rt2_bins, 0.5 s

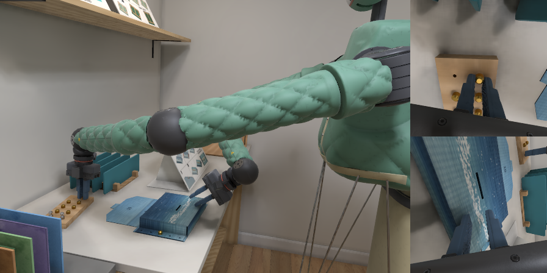R 582 87 62, 79 -5 -61, 61 -4 79, 23. L 995 130 35, 0 8 -100, -100 6 0, 13. Base. Camera 357 1085 517, 19 -96 -22, -98 -21 5

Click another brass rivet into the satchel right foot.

0 128 128 128 128 128 128 200 92 111 169 128 127 135 255 128 128 128
